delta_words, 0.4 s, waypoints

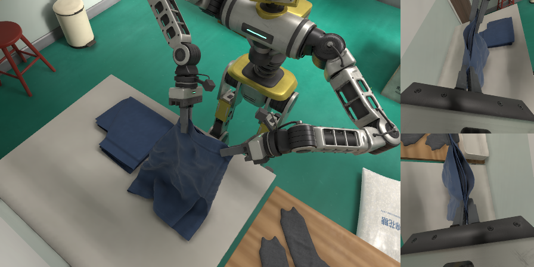R -29 713 508, -1 76 -65, -49 -58 -66, 6. L 85 710 428, -83 54 14, 49 58 65, 5. Base. Camera 1052, 2 82 57, 100 -2 0

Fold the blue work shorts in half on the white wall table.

R right 33 down 42 away 49 tipaway 4 tipright 3 close 1 L right 37 down 42 away 46 tipaway 3 tipright 3 close 5 B500500500
